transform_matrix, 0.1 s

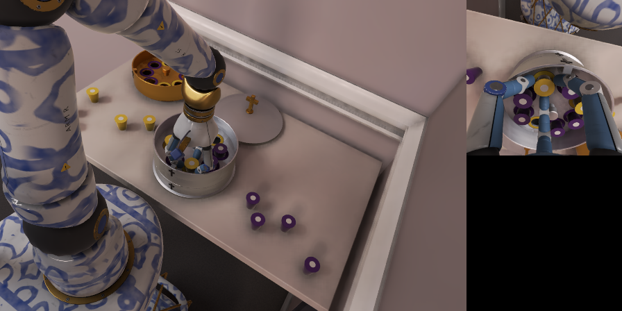R 338 -34 81, -6 1 -100, 32 95 -1, 35, tips 0 -25 146, 22 13 147, -22 13 146. Base. Camera -44 -277 664, 60 23 -77, 51 -85 14
matrix: -0.945 0.322 -0.063 0.338 0.322 0.947 0.006 -0.034 0.062 -0.014 -0.998 0.081; gripper: 0.035; thumb: 0.000 -0.025 0.146; index: 0.022 0.013 0.147; middle: -0.022 0.013 0.146
base: 0.000 0.000 0.000

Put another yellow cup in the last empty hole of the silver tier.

matrix: -0.945 0.322 -0.063 0.338 0.322 0.947 0.006 -0.034 0.062 -0.014 -0.998 0.082; gripper: 0.037; thumb: 0.000 -0.027 0.146; index: 0.023 0.013 0.147; middle: -0.023 0.014 0.146
